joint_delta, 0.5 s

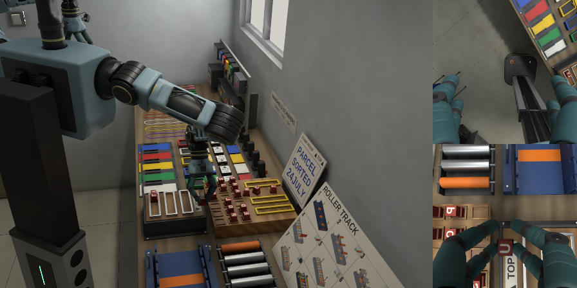R joints 21 75 -64 118 -121 88 101, 227 -374 76, -37 -27 -89, -58 81 0, 14, tips 19 -15 131, 19 15 131, -19 17 132, -19 -16 132. L joints 138 61 -109 123 -58 98 -29, 352 212 464, 0 0 -100, 0 -100 0, 112, tips 19 66 131, 19 -66 131, -19 -66 131, -19 66 131. Torso joints 889. Base. Camera -768 -871 911, 79 36 -49, 42 -91 2

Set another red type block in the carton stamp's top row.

R511313425576433626722501t500500500i500500500m500495498r500504498 L501500501499501501500500 T499 B500500500
